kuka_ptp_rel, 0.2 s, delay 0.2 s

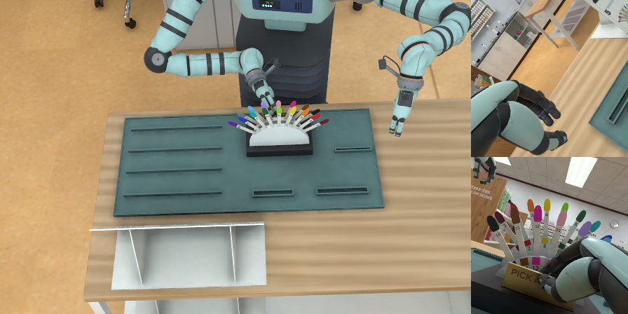R joints 55 39 -90 130 -14 -94 149, 396 22 63, 53 59 -61, 77 -2 64, 0, tips 15 42 99, 18 54 107, 3 53 106. L joints 64 82 -31 99 105 -92 55, 559 359 254, 0 1 -100, -100 8 0, 16, tips 12 -25 104, 20 -53 105, 5 -53 105. Torso joints 215. Base. Camera 1625 192 1605, -56 -14 -82, -17 98 -6

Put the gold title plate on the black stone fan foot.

R: PTP_REL {A1 0.20, A2 -0.12, A3 1.73, A4 0.66, A5 4.89, A6 -0.25, A7 -1.95}
R: GRIP(0.3)
L: PTP_REL {A1 0.05, A2 -0.08, A3 -0.04, A4 -0.07, A5 -0.03, A6 -0.04, A7 0.00}
